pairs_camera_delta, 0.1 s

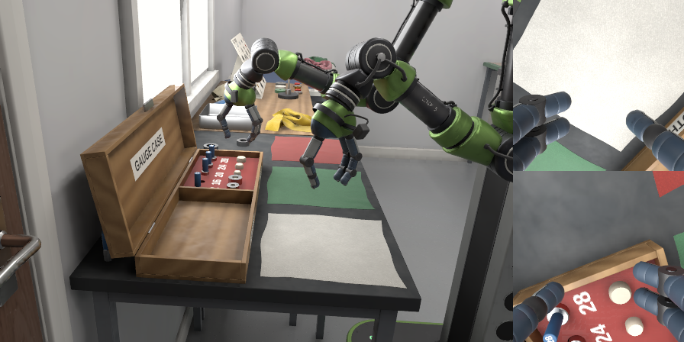R -49 -103 1289, -2 94 35, 93 14 -33, 55, tips 0 -36 145, 12 36 147, -12 36 146. L 141 13 887, -2 93 36, -89 14 -43, 44, tips 0 31 146, 12 -30 146, -12 -30 147. Base. Camera 464, 3 -93 -36

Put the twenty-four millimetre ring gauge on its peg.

R: position x=+2 y=-22 z=+59 rotation rx=+0.5 ry=+4.1 rz=+1.9 grip=+1 thumb thumb_x=+0 thumb_y=+0 thumb_z=+0 index index_x=+0 index_y=+0 index_z=+0 middle middle_x=+0 middle_y=+0 middle_z=+0 | L: position x=+0 y=+0 z=+0 rotation rx=-0.1 ry=+0.0 rz=+0.0 grip=-1 thumb thumb_x=+0 thumb_y=+0 thumb_z=+0 index index_x=+0 index_y=+0 index_z=+0 middle middle_x=+0 middle_y=+0 middle_z=+0 | base forward=+0 left=+0 turn_left=+0.0
